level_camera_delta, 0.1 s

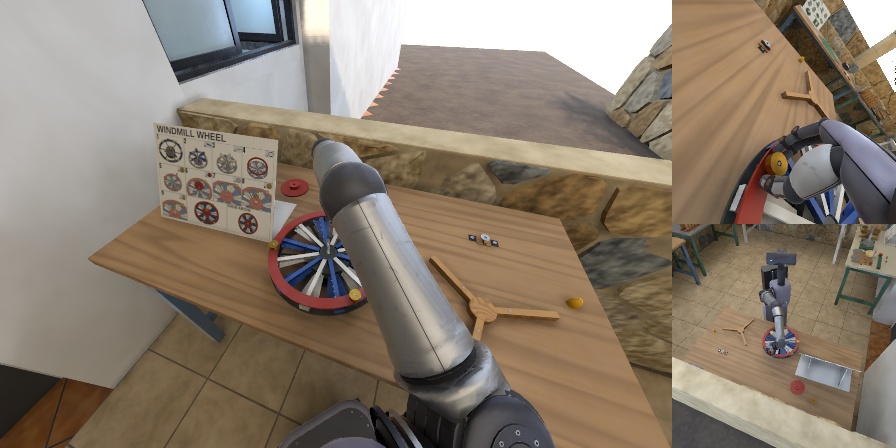R 60 453 473, 0 100 1, 83 1 -56, 27, tips 12 19 104, 20 58 105, 5 59 105, -8 36 47. Base. Head -26 46. Camera 540, 0 72 70, 100 0 0

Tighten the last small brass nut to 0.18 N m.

R501499500500433500505t500498500i500504500m500502500r500498506 B500500500 E500500
